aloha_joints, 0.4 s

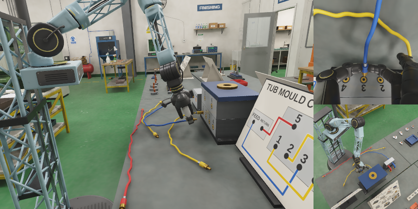R joints -10 56 -28 119 -59 -25 -18, 674 -136 66, 34 -4 -94, 23 97 4, 10, tips 0 -20 156, 30 95 176, 0 13 159, -30 94 176. Torso joints 701. Camera 259 -1000 457, 26 92 -30, 96 -29 -5
[-0.177, 0.970, -0.483, 2.084, -1.037, -0.434, -0.310, 0.06, 0.000, -0.020, 0.156, 0.030, 0.095, 0.176, 0.000, 0.013, 0.159, -0.030, 0.094, 0.176, 0.701]

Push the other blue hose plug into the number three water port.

[-0.081, 0.986, -0.384, 1.982, -1.254, -0.350, -0.153, 0.00, 0.000, -0.001, 0.145, 0.030, 0.095, 0.176, 0.000, -0.018, 0.136, -0.030, 0.095, 0.176, 0.701]
